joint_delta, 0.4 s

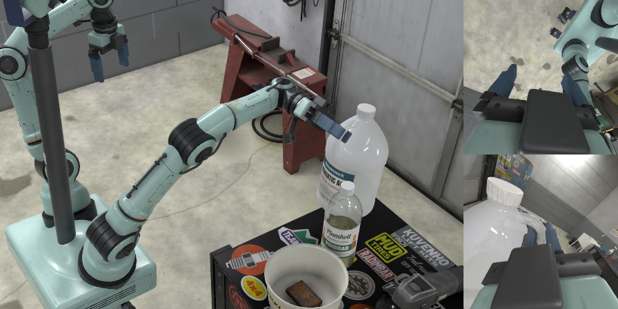R joints -8 30 -2 63 -109 98 52, 480 -437 1309, -2 -100 0, -74 1 67, 22. L joints -2 -14 29 83 -14 115 -45, 188 173 1303, 0 0 -100, -93 -36 0, 94. Torso joints 337. Camera -400 -1193 2138, 47 63 -62, 80 -59 0

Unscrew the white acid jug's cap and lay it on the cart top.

R468311529785476428505478 L496500498503501498098500
